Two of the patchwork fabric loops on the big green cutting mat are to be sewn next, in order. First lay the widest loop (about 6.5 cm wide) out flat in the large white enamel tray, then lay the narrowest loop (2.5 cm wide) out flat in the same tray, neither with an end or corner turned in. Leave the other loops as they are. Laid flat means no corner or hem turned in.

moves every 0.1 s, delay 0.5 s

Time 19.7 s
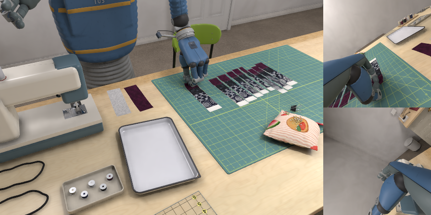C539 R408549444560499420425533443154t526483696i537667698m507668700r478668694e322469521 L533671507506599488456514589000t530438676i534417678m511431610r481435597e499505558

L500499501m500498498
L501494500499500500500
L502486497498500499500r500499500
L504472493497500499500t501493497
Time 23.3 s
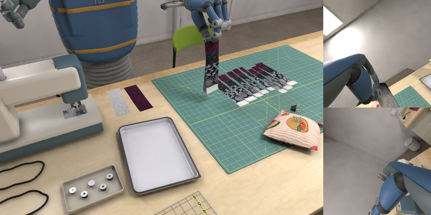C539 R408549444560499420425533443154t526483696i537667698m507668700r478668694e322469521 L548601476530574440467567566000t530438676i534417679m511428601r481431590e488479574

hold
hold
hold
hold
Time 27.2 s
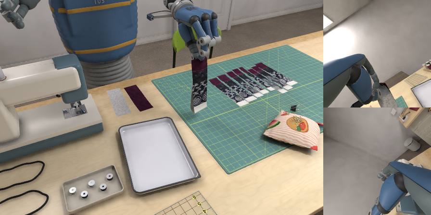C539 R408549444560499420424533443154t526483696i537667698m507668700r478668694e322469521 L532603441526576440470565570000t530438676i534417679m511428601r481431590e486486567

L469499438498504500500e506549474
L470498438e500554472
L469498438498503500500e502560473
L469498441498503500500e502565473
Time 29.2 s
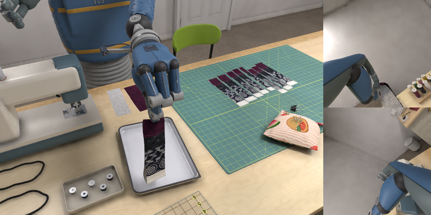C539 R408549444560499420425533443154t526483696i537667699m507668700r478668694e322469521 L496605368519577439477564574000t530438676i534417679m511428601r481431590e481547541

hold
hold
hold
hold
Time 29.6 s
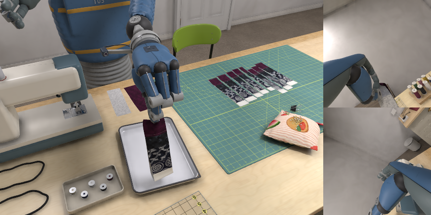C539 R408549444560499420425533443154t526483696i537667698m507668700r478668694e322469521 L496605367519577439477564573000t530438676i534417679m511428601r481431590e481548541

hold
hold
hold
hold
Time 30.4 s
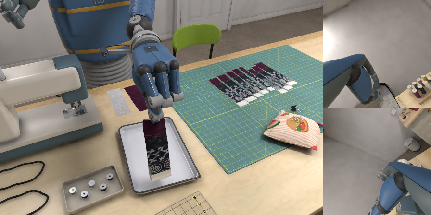C539 R408549444560499420425533443154t526483696i537667699m507668700r478668694e322469521 L496605367519577439477564573000t530438676i534417679m511428601r481431590e481548541

hold
L500498508
hold
hold
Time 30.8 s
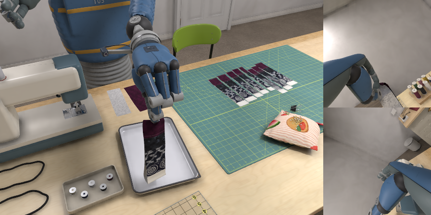C539 R408549444560499420425533443154t526483696i537667698m507668700r478668694e322469521 L496605367519577439477564573000t530438676i534417679m511428601r481431590e481548541

hold
hold
hold
hold
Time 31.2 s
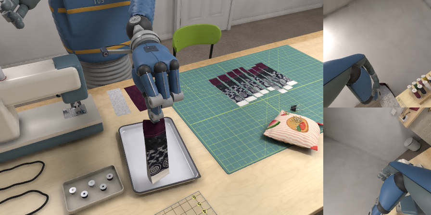C539 R408549444560499420425533443154t526483696i537667698m507668700r478668694e322469521 L496605368519577439477564573000t530438676i534417679m511428601r481431590e481547541

hold
hold
hold
hold
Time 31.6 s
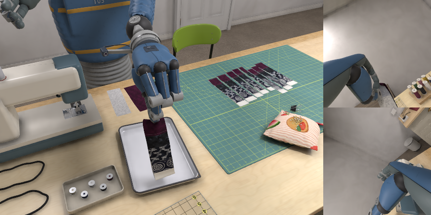C539 R408549444560499420425533443154t526483696i537667698m507668700r478668694e322469521 L496605368519577439477564573000t530438676i534417679m511428601r481431590e481547541

hold
hold
hold
hold
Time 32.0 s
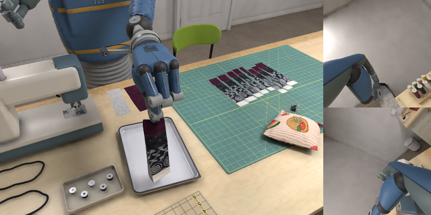C539 R408549444560499420425533443154t526483696i537667698m507668700r478668694e322469521 L496605368519577439477564573000t530438676i534417679m511428601r481431590e481547541

hold
hold
hold
hold
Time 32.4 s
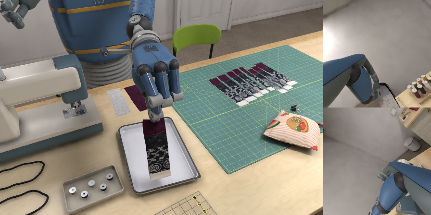C539 R408549444560499420425533443154t526483696i537667698m507668700r478668694e322469521 L496605368519577439477564573000t530438676i534417679m511428601r481431590e481547541

hold
hold
hold
hold
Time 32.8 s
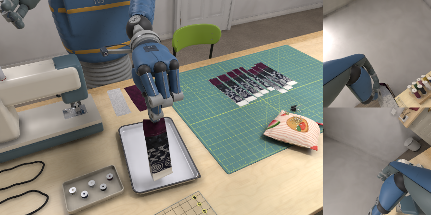C539 R408549444560499420425533443154t526483696i537667699m507668700r478668694e322469521 L496605368519577439477564573000t530438676i534417679m511428601r481431590e481547541

hold
hold
hold
hold
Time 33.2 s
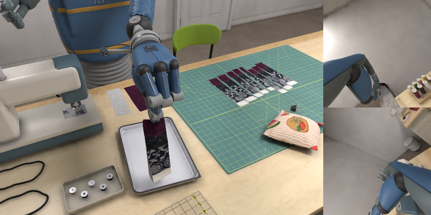C539 R408549444560499420425533443154t526483696i537667698m507668700r478668694e322469521 L496605368519577439477564573000t530438676i534417679m511428601r481431590e481547541

hold
hold
hold
hold
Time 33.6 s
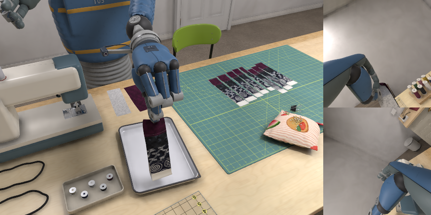C539 R408549444560499420425533443154t526483696i537667698m507668700r478668694e322469521 L496605368519577439477564573000t530438676i534417679m511428601r481431590e481547541

hold
hold
hold
hold
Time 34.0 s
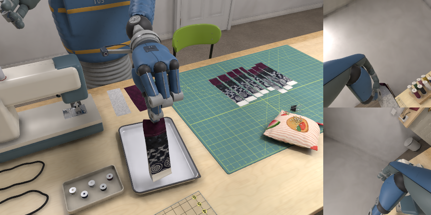C539 R408549444560499420425533443154t526483696i537667698m507668700r478668694e322469521 L496605368519577439477564573000t530438676i534417679m511428601r481431590e481547541

hold
hold
hold
hold
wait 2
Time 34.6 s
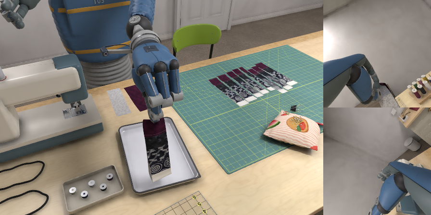C539 R408549444560499420425533443154t526483696i537667698m507668700r478668694e322469521 L496605368519577439477564573000t530438676i534417679m511428601r481431590e481547541

hold
hold
hold
hold
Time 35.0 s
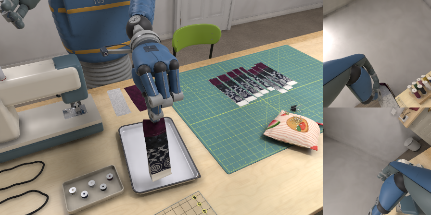C539 R408549444560499420425533443154t526483696i537667698m507668700r478668694e322469521 L496605368519577439477564573000t530438676i534417679m511428601r481431590e481547541

hold
hold
hold
hold
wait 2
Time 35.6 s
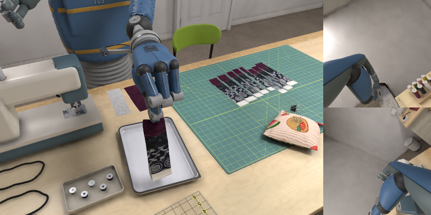C539 R408549444560499420425533443154t526483696i537667698m507668700r478668694e322469521 L496605368519577439477564573000t530438676i534417679m511428601r481431590e481547541

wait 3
L500502508501500500500
L500506509501501500500
L500514511502502501500
L499522513503503501500
L498530519506504502500
L495536525509504503500
L492538533512502504500
L490539540515501504500e512488503
L489540545517500504500e514487505
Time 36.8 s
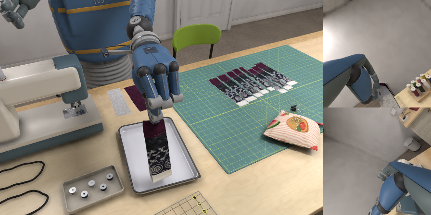C539 R408549444560499420425533443154t526483696i537667698m507668700r478668694e322469521 L496608369518578440478563575000t530438676i534417679m511428601r481431590e482547541

L489541547518500504500e515491505
L488541547518500505500
L488541546518500505500
L488542546518500504500
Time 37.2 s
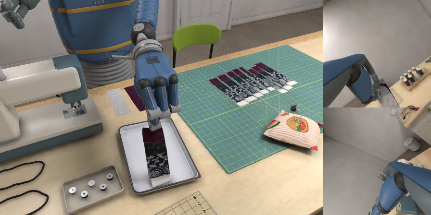C539 R408549444560499420425533443154t526483696i537667698m507668700r478668694e322469521 L494618374514583446479556580000t530438676i534417678m511428601r481431590e485545542

L487541545517499504500
L487541545516499504500
L487541544516499504500
L488542543516500504500
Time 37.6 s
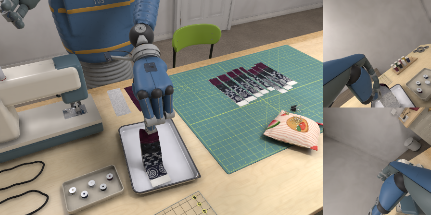C539 R408549444560499420425533443154t526483696i537667698m507668700r478668694e322469521 L490635389509593463476538589000t530438676i534417678m511428601r481431590e490538544

L489542541517500504500
L490538536516500504500
L491532530514500504500
L494522522511500503500
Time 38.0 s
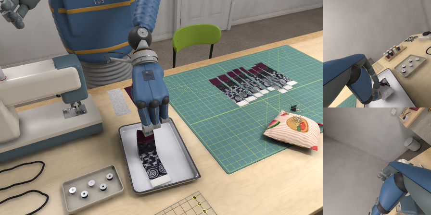C539 R408549444560499420425533443154t526483696i537667698m507668700r478668694e322469521 L485649403505598480474520594000t530438676i534417678m511428601r481431590e494538544

L496514516507500502500
L498506510504500502500
hold
hold
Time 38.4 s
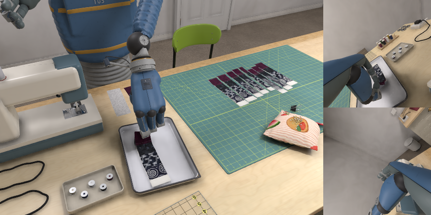C539 R408549444560499420425533443154t526483696i537667699m507668700r478668694e322469521 L482662415501600495473505596000t530438676i534417678m511428601r481431590e497542545

L500498502
hold
hold
L500497502t501495497i501504497m500500501r500501501
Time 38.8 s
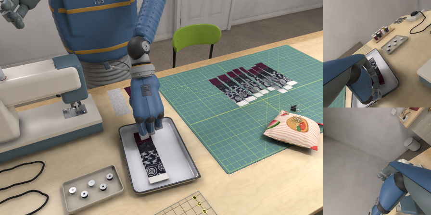C539 R408549444560499420425533443154t526483696i537667698m507668700r478668694e322469521 L480669421498600506473494596000t530438676i534417678m511428601r481431590e499548545

L500496502t500502499i499495499m500503505r500503507
L500495502t500510500i498485500m500500510r500502508
L500493502t500513501i498484501m500501510r500503511
L500491503502500501500i499488501m500500507r500502510
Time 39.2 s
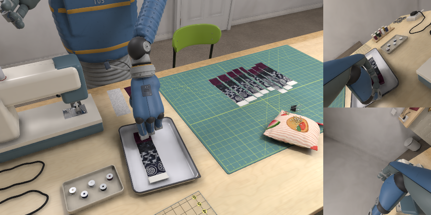C539 R408549444560499420425533443154t526483696i537667698m507668700r478668694e322469521 L480669421498600506473493596000t530438676i534417678m511428601r481431590e499548545

L500487505504500504500m499500503
L500485508508501507500m499500507
L500486510510501510500
L500490511512501512500m500499504
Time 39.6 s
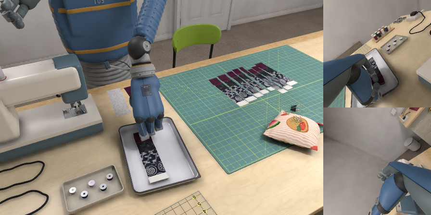C539 R408549444560499420425533443154t526483696i537667698m507668700r478668694e322469521 L480668421498600506473494596004t530447676i532404678m511430611r482434600e499547545

L500495512513501512500i499500500m500499501
L500501512512501512500
L500506512511501511500
L499510511508501508500
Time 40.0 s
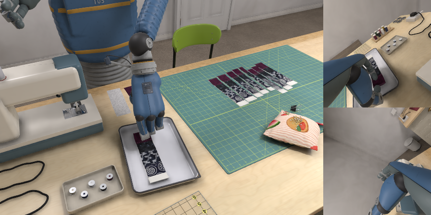C539 R408549444560499420425533443154t526483696i537667698m507668700r478668694e322469521 L479664423492599513474485595010t530451676i532399678m510431619r482435606e502549545

L499511508
L499510506
L499507505
L500503504
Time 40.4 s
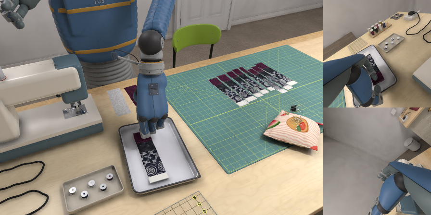C539 R408549444560499420425533443154t526483696i537667698m507668700r478668694e322469521 L479664427479594527478469592011t530451676i532399678m510430619r482435606e500560545

hold
hold
hold
hold
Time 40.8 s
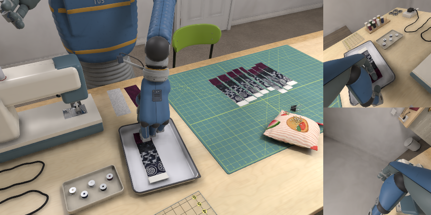C539 R408549444560499420425533443154t526483696i537667698m507668700r478668694e322469521 L478668428476592531481464591011t530451676i532399678m510430619r482435606e495567544

hold
hold
hold
hold
hold
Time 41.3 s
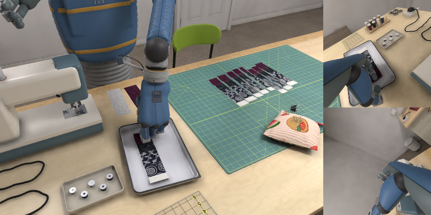C539 R408549444560499420425533443154t526483696i537667698m507668700r478668694e322469521 L478668428476592531480465591010t530451676i532399678m510430619r482435606e495567544

hold
hold
hold
Li500499501
hold
hold
hold
hold
hold
hold
hold
hold
hold
Li499500500
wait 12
Li500499500
Li500499499
hold
hold
hold
Li499499501
hold
hold
hold
hold
hold
Li499500501
L500496506
L500491506
L500482506
L500469505
L503465506499500500500i500500499
L509472512497499501500
Re502504495 L516483518496498502500e541475514
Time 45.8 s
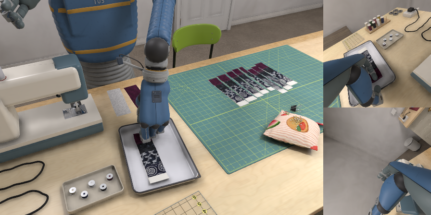C539 R408549444560499420425533443154t526483696i537667699m507668700r478668694e322469521 L478668428476592531480465591011t530451676i531399679m510430620r482435606e496567544

L520491523495498503500e546478518
L522493523495498504500e542483519
L524493526494498504500e545484523
L531491532492497505500e552480530
